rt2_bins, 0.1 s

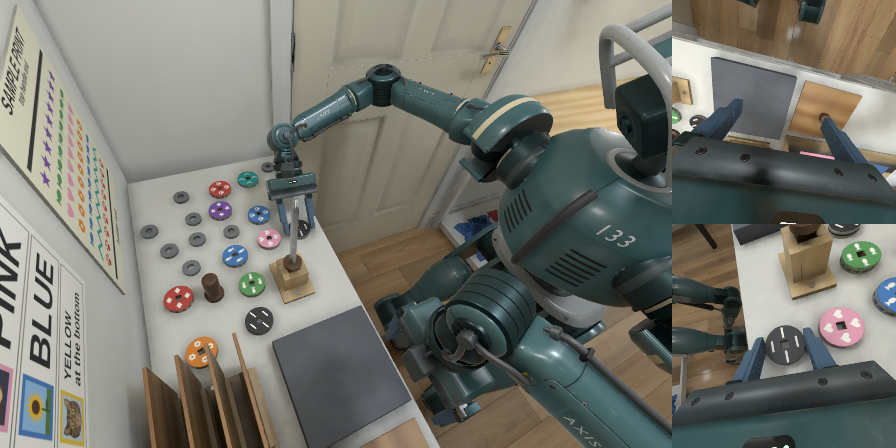R 447 -321 19, 5 71 -70, 100 -8 -1, 53. L 435 84 167, 0 0 -100, 0 100 0, 110. Base. Camera 646 120 637, -36 -52 -77, -90 43 13

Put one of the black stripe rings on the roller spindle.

0 128 128 136 128 128 128 153 128 128 128 128 128 128 0 128 128 128
